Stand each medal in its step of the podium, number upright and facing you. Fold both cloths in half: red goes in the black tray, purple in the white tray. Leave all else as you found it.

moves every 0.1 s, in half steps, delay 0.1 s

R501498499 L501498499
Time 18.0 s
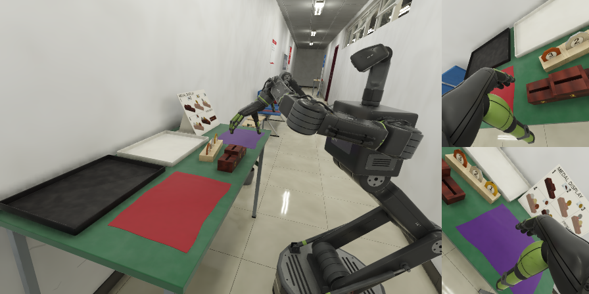C519 R570564607501600500400501501096t515488623i521606624m504606625r487607622l472604602e648566612 L531567496500600500600500499096t515512623i521394624m504394625r487393622l472396602e565535419

R501492499 L501492499
R501480499e500482500 L501480499e500482503
R503462497e500466500 L503464497e500466503
R503448497e499456501 L503450497e500456503
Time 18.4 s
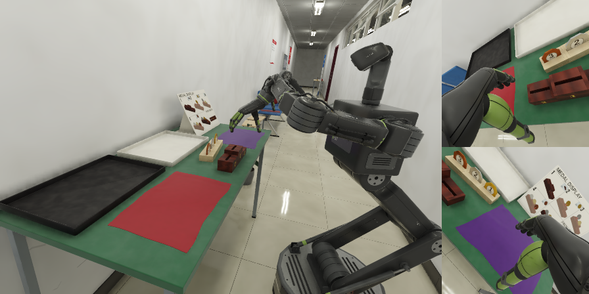C519 R570561607501600500400501501096t515488623i521606624m504606625r487607622l472604602e648564612 L531564496500600500600500499096t515512623i521394624m504394625r487393622l472396602e565533420

R503452497e497458500 L503452497e500458503
R501454499e500458500 L501454499e500456503
R501456499e500458500 L501456499e500456503
R501458499e500460500 L501458499e500460503
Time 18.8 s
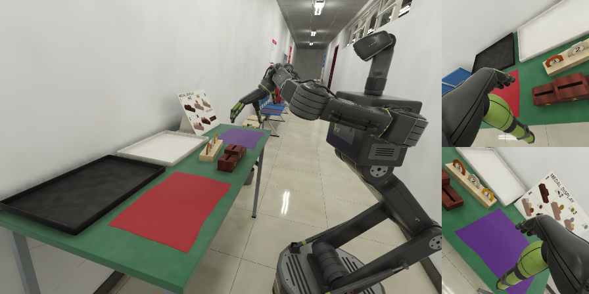C519 R570551607501600500400501501096t515488623i521606624m504606625r487607622l472604602e648555612 L531554496500600500600500499096t515512623i521394624m504394625r487393622l472396602e565524420

R500462497e501466499 L501464499e500464503
R501472496e506472497 L503474497e499470501
R503488497
hold
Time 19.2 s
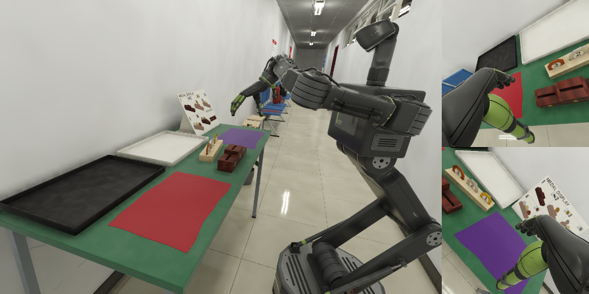C519 R570544607501600500400501501096t515488623i521606624m504606625r487607622l472604602e648547612 L531548496500600500600500499096t515512623i521394624m504394625r487393622l472396602e565516420

L501500499
hold
hold
R490500491t500509501i500491501m500491500r500491500l500493504 L505500480
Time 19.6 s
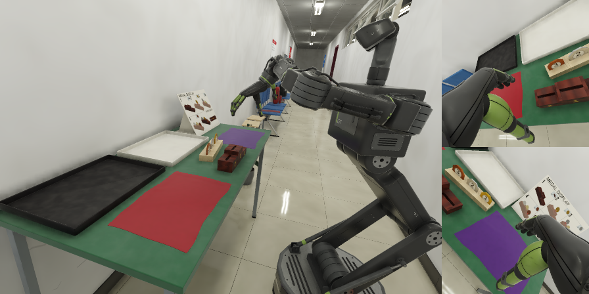C519 R570545607501600500400501501096t515488623i521606624m504606625r487607622l472604602e649547612 L531548496500600500600500499096t515512623i521394624m504394625r487393622l472396602e565515420

R474506484t500512501i500488501m500488500r500488500l500491505 L507502460
R452514473t500514501i500487500m500488500r500488500l501491504 L510506433
R436520463t500512500i500489500m500488500r500488500l501490504 L514508410
R424522458501502501500t500512500i500488500m500488500r500488500l500492502 L516510396e521512406
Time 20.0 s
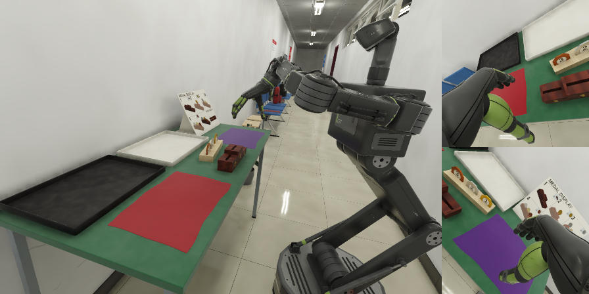C519 R563547603501600500400501501075t515502625i521591625m504593625r488593622l472594607e647543612 L532549486499600500600501499096t515512623i521394624m504394625r487393622l472396602e565517412

R417524457t500512500i500488500m500488500r500488500l500484501 L517510392e529512402
R416526456500502503500t500511500i500488500m500488500r500488500 L517512392e538514402
R416528456t500510500i500490500m500488500r500489500l500490500 L519512393
R416528456499502501500t500508500i500495500m500495500r500495500 L517512392
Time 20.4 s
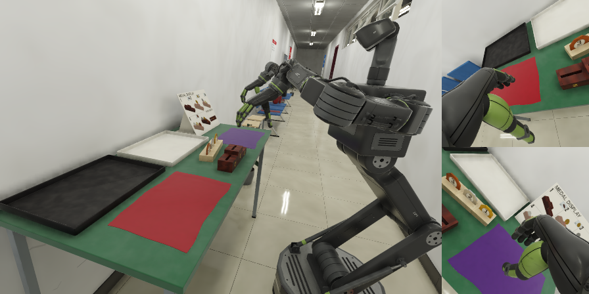C519 R545554594501600501400501502045t515516625i521576625m504577625r488577622l473577609e639530613 L536552463499600501600501499096t515512623i521394624m504394625r487393622l472396602e572520390

R416528456t500502500i500497500m500496500r500496500 L516510390
R416530456500502503500t500499500i500499500m500499500e425442475 L516510390
R417534457t500504499i500496499m500497499 L517512392
R422540458500502503500t500501500i500499500m500499500 L517512392
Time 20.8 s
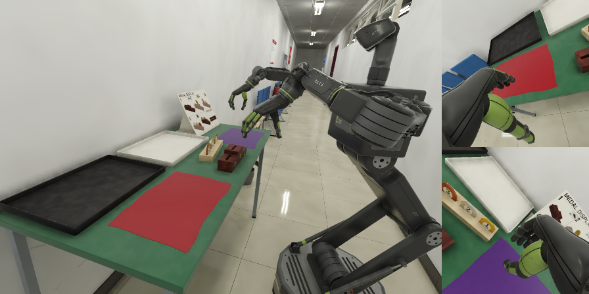C519 R526561585501600500400501503036t515520625i521571625m504572625r488572622l472574609e625514609 L539555439499600501600501499096t515512623i521394624m504394625r487393622l472396602e585525370

R427544461t500505499i500498500m500499500 L517512392
R433552464t500499500i500502500e424478458 L519512390e599508439
R439556466t500499500e428478454 L519510393e601504448
R445560471e431488454 L518510397
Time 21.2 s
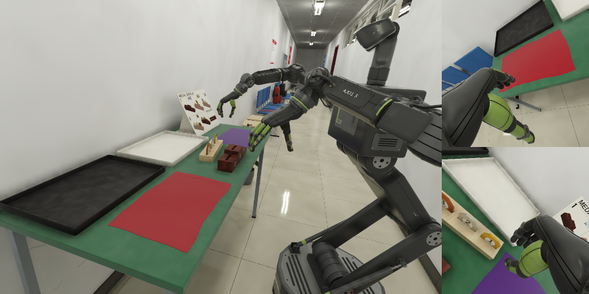C519 R511572577501600500400501504032t515523624i521570625m504571625r488572622l472574609e608508601 L542558416499600500600501499096t515512623i521394624m504394625r487393622l472396602e605529354

R454556477m500501500e437504459 L515510406
R464546483 L512506427
R477532490 L509504451
R490514496 L505502477
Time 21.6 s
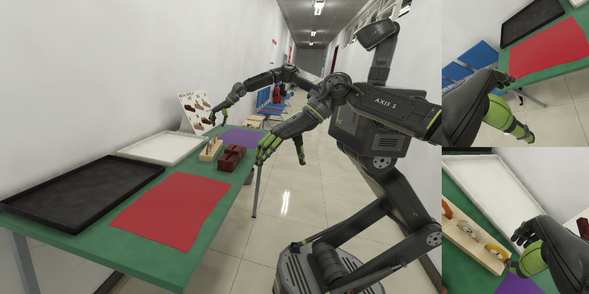C519 R501583573501600500400501504034t515522624i521572625m504572625r488572622l472574609e595507593 L545560398499600501600501499096t515512623i521394624m504394625r487393622l472396602e624530347

R499502499 L503498494
hold
hold
R501498501
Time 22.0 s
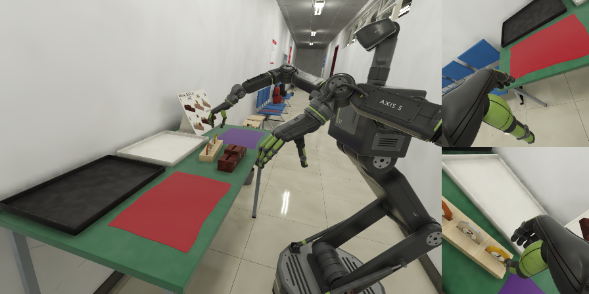C519 R501584572500600500400500504034t515522624i521572625m504572625r488572622l472574609e593508592 L545560396499600500600501499096t515512623i521394624m504394625r487393622l472396602e627530347

hold
hold
L504496501
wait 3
R498512496t500504500i500496500m500495500r500495500l500495500
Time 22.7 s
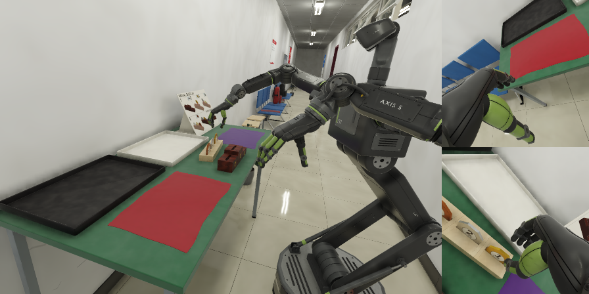C519 R501585572500600500400500504034t515522624i521572625m504572625r488572622l472574609e593508592 L545560396499600500600501499096t515512623i521394624m504394625r487393622l472396602e627530347

R494530492
R492550490499500501500t500504500m500495500r500495500l500495500
R494560492t500503500i500497500m500495500r500495500l500495500e472512477
R497554497t500503500i500497500m500495500r500495500l500494500e470500470
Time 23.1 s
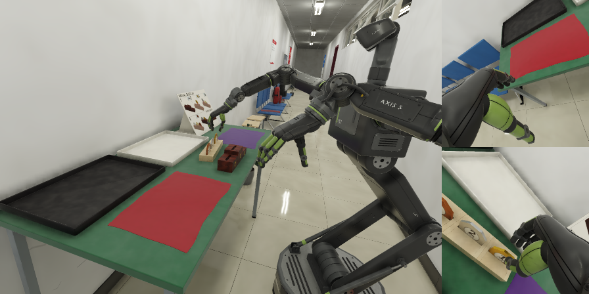C519 R499591571500600500400500504026t515526624i521568625m504567625r488567622l472569609e591511590 L545560396499600500600501499096t515512623i521394624m504394625r487393622l472396602e627530347

R499536499t500503500i500496500m500495500r500494500l500494500e475494471
R503520500t500504500i500496500m500495500r500494500l500494500e485494481
Rt500504500i500496500m500495500r500494500l500494500e492496490
Rt500504500i500496500m500495500r500494500l500494500
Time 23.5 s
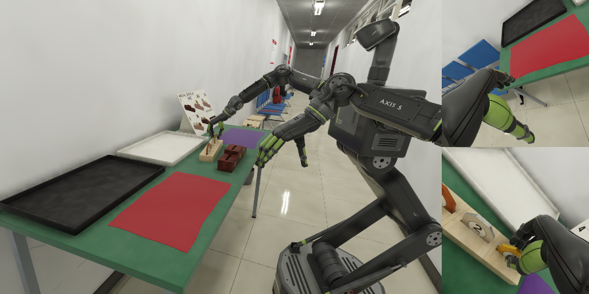C519 R499600570500600500400500504017t515530624i521564625m504561625r488560622l472562610e586510585 L545560396499600500600501499096t515512623i521394624m504394625r487393622l472396602e627530347

Rt500504500i500496500m500495500r500494500l500494500
Rt500504500i500496500m500495500r500495500l501495500
Rt500504500i500496500m500495500
Rt500504500i500496500
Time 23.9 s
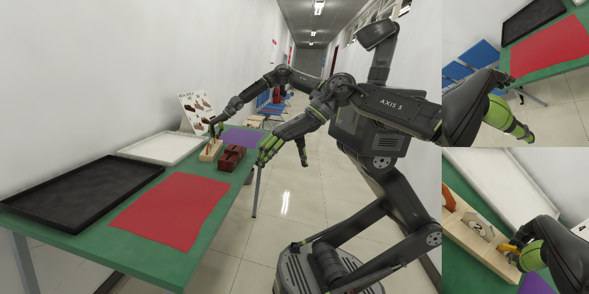C519 R499600570500600500400500504007t515535624i521559625m504554626r487552622l472554610e586510584 L545560396499600500600501499096t515512623i521394624m504394625r487393622l472396602e627530346

Rt499500500i500496500m500500499
Ri500495500m500500499
Rt500506498i500499499m500497499r500497500l500497500
Rt502515496i500496498m500495499
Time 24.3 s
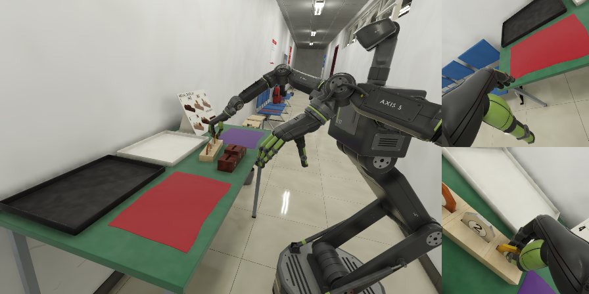C519 R499600570500600500400500504004t515535625i521555626m504553625r488551622l473553610e586510584 L545560396499600500600501499096t515512623i521394624m504394625r487393622l472396602e627530347

R501498501t503522492i499493496m500494497
Ri499491496m501493497r501496498
Ri499490496r501495497
Rt502519493
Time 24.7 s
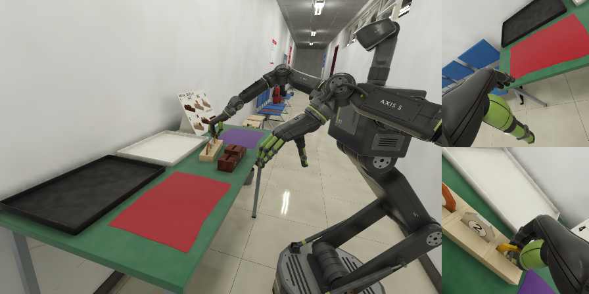C519 R499600570500600500400500504001t516538624i521555625m504552626r487550623l473550610e586510584 L545560396499600500600501499096t515512623i521394624m504394625r487393622l472396602e627530347

Rm500492496r501496498
R503496500
hold
hold
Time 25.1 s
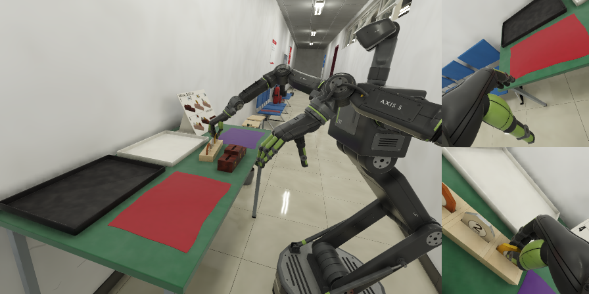C519 R499600570500600500400500504001t516538624i520555625m504552626r488549622l473550610e586510584 L545560396499600500600501499096t515512623i521394624m504394625r487393622l472396602e627530347

hold
R503482500
R503464500
R504444498
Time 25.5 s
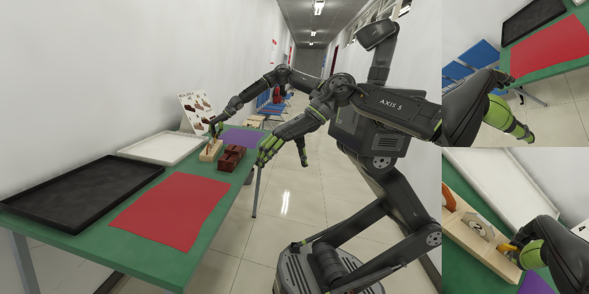C519 R499599570500600500400500504001t516538624i520555625m503552626r488549622l473550610e586509585 L545560396499600500600501499096t515512623i521394624m504394625r487393622l472396602e627530346

R505434491
R511442464500504500500t501520492r500498499
R517460434501506499500e499462477
R521472414501506499500e493474478
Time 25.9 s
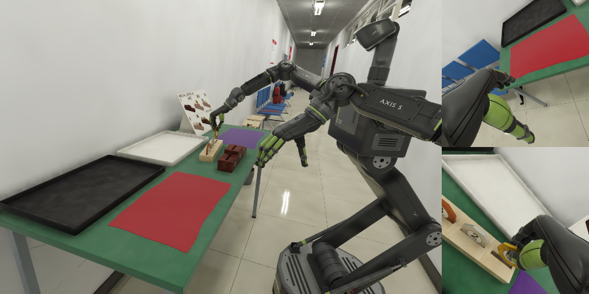C519 R500587567499600499400499505000t516538624i520555625m503551625r488547621l473550610e589503585 L545560396499600500600501499096t515512623i521394624m504394625r487393622l472396602e627530346

R522476407500508500500e491486481
R522476404500508500500e488494481
R525478407500508500500e485496478
R528482415499508499500e483496477
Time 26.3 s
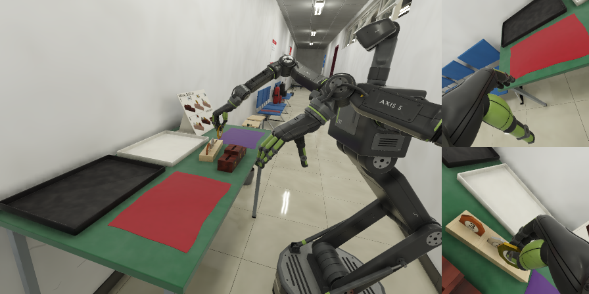C519 R504582548500600500401500510000t516538624i520555625m503551625r488548621l473550610e588499581 L545560396499600500600501499096t515512623i521394624m504394625r487393622l472396602e627530347

R532486423499508499500e485500481
R537492436500506500500e488498484
R543498447t500519492r500499500e491494483
R547502454500502500500e495494487
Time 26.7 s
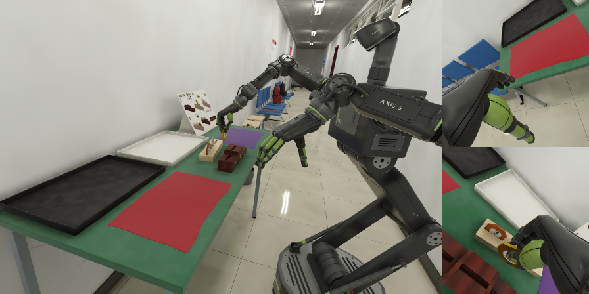C519 R510580531500600500401500516000t516538624i520555625m503551625r488548621l473550610e585498576 L545560396499600500600501499096t515512623i521394624m504394625r487393622l472396602e627530347

R549506461e495502493
R541506470499502499500e494508497
R532504480e496506499
R519500491e497504497
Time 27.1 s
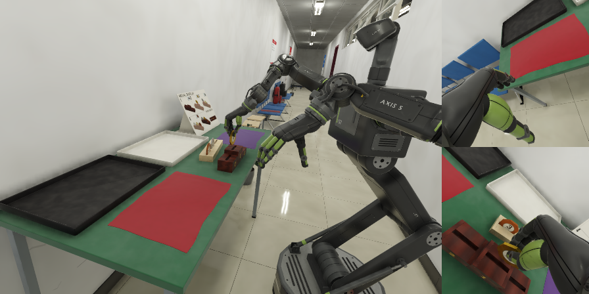C519 R520581522499600500402499517000t516538624i520555625m503551625r487548622l473550610e584498575 L545560396499600500600501499096t515512623i521394624m504394625r487393622l472396602e627530347

R507498498e499502499
hold
hold
Rt499519493m501492496r500499500
hold
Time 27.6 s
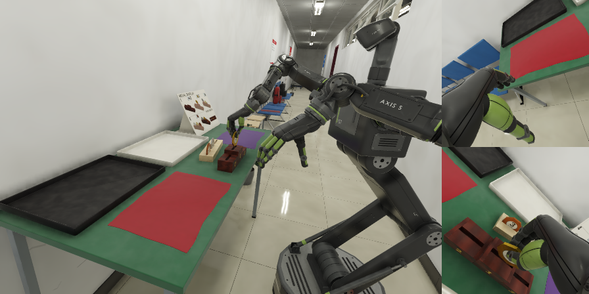C519 R522581520500600500402500517000t516538624i520555625m503551625r487548622l473550610e584498575 L545560396499600500600501499096t515512623i521394624m504394625r487393622l472396602e627530347

R501498501503498500500
R501500501503494500500
R501502501503492500500
R500504503501490501500
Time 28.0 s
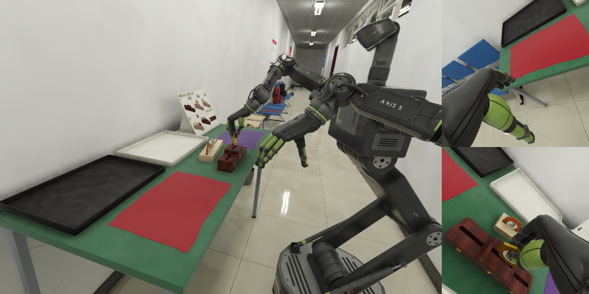C519 R522581520500600501401500516000t516538624i520555625m504551626r487548622l473550610e583498575 L545560396499600500600501499096t515512623i521394624m504394625r487393622l472396602e627530347

R500506503503490503500
R501506501504492501500
R503506500503494500500
R501508501
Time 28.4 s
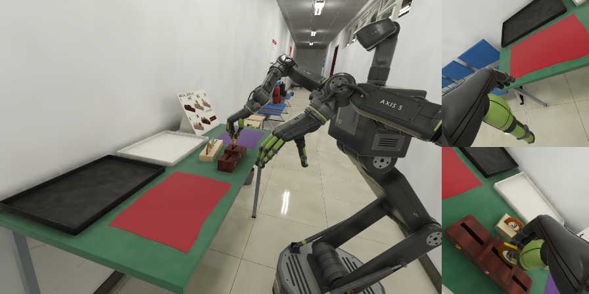C519 R521583521499600503400499509000t516538624i520555625m504551626r487548622l473550610e583499575 L545560396499600500600501499096t515512623i521394624m504394625r487393622l472396602e627530347

R501508501
R501508501
R501508501
R503508503
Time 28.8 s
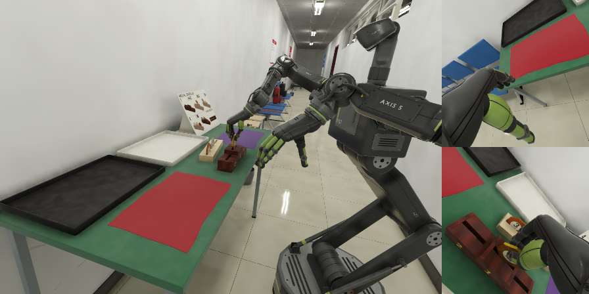C519 R521585521499600504400499508000t516538624i520555625m504551626r487548622l473550610e582500575 L545560396499600500600501499096t515512623i521394624m504394625r487393622l472396602e627530347

R503506503
R503508503
R501508501
R501508501
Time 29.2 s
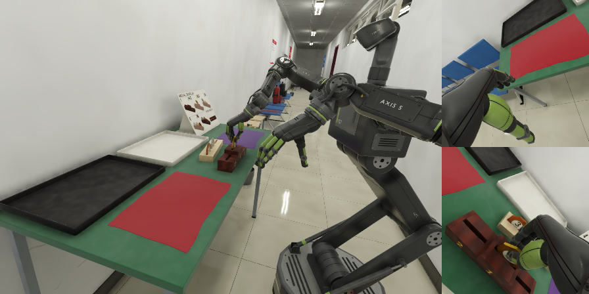C519 R521588521499600504400499508000t516538624i520555625m504551626r487548622l473550610e582501575 L545560396499600500600501499096t515512623i521394624m504394625r487393622l472396602e627530347

R501508501t498519493m501491495
R501508501
R501504501
R503496503
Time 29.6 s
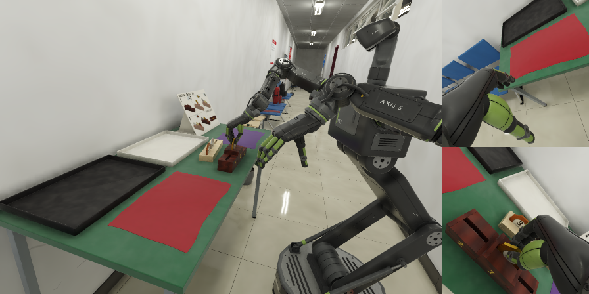C519 R521590521499600504400499508000t515538624i520555625m503551625r487548622l473550610e581502574 L545560396499600500600501499096t515512623i521394624m504394625r487393622l472396602e627530347

hold
hold
R501498501
hold
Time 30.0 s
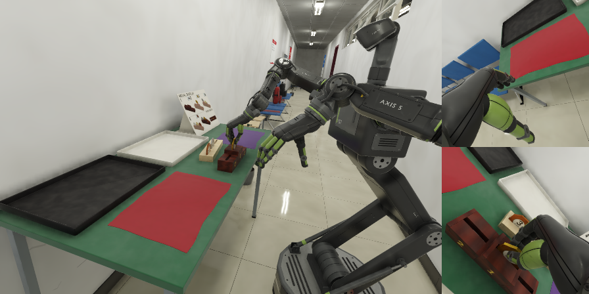C519 R521590521499600504400499508000t515538624i520555625m503551625r487548622l473550610e581502574 L545560396499600500600501499096t515512623i521394624m504394625r487393622l472396602e627530346

hold
R501496501t499513495i500493498m501494497r500499499
R501494501t500504499i500498499m500498499r500500499
R501492501t500499500i500501500m500501500r500501500l500501500
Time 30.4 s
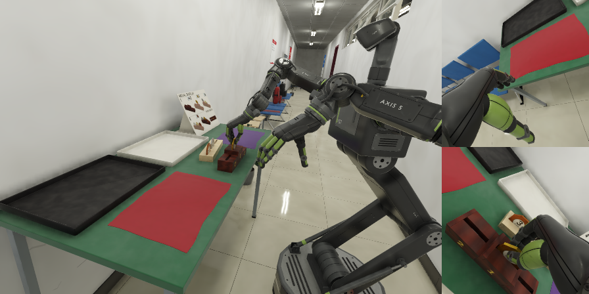C519 R521590521499600504400499508001t515537625i520555625m503551626r487548622l473550610e581502574 L545560396499600500600501499096t515512623i521394624m504394625r487393622l472396602e627530347

R503488503t500497500i500503500m500503500r500504500l500504500
R503478503t500495500i500505500m500507500r500507500l500506500
R501468501t500483499i500516499m500516499r499521501l500521500
R499454504t500487499i500513500m501512499r500517501
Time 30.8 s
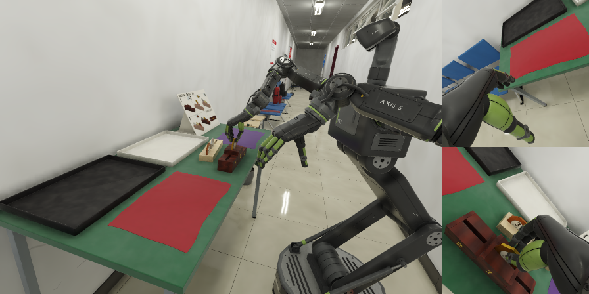C519 R521586521499600504400499508011t515532625i520560625m503557626r487554622l473555610e582501575 L545560396499600500600501499096t515512623i521394624m504394625r487393622l472396602e627530347

R490446508t500493500m501512500r501510499l500510500
R467458521497498500500r501506499l500506499e510496512
R442478537e501512511
R426494549m500501500e493520505
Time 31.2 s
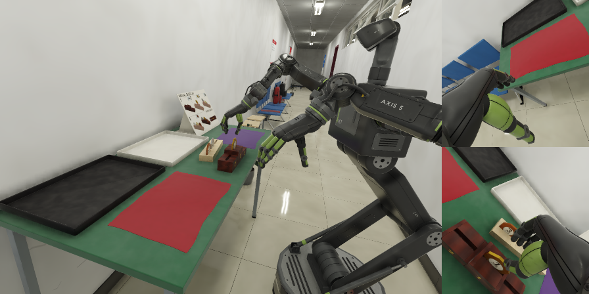C519 R516577524499600503400499507034t515522625i521571625m504571625r487570622l472572609e585497576 L545560396499600500600501499096t515512623i521394624m504394625r487393622l472396602e627530347

R423502555497498500500l500501500
R432514560
R448526566499498501500
R464536567499496501500
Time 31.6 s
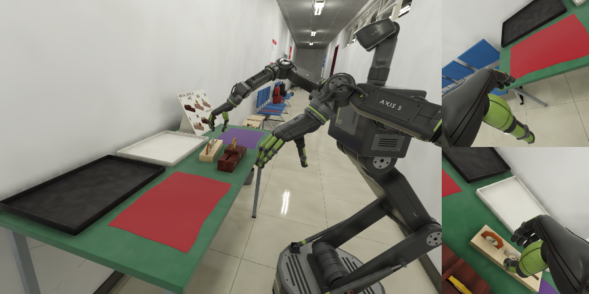C519 R501580535500600501400500506034t515522625i521571625m504572625r487572622l472574609e583502577 L545560396499600500600501499096t515512623i521394624m504394625r487393622l472396602e627530347

R473538562497496500500e496530513
R483532549e497514503
R490520532499500501500e496502496
R497508516e498498496
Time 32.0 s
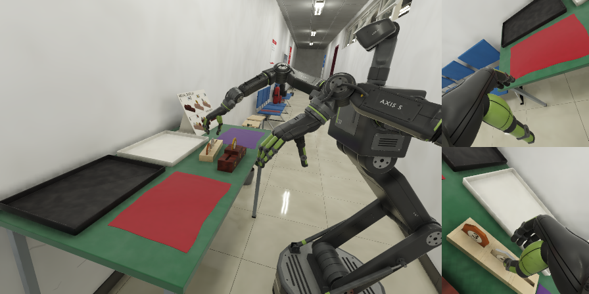C519 R495588547500600500400500504034t515522625i521571625m504572625r487572622l472574609e582508579 L545560396499600500600501499096t515512623i521394624m504394625r487393622l472396602e627530346

hold
hold
hold
R501510499t500506500i500496500m500495500r500495500l500495500e495500493
